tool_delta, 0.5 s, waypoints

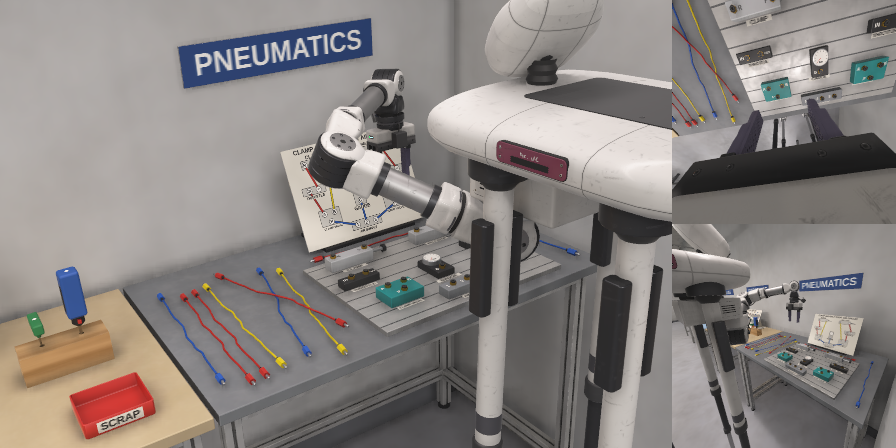R 102 585 1658, 3 100 -5, 85 0 53, 63. Base. Camera 892, -2 39 92, 100 6 0

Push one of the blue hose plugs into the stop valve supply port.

R446683501499475498468 B500500500
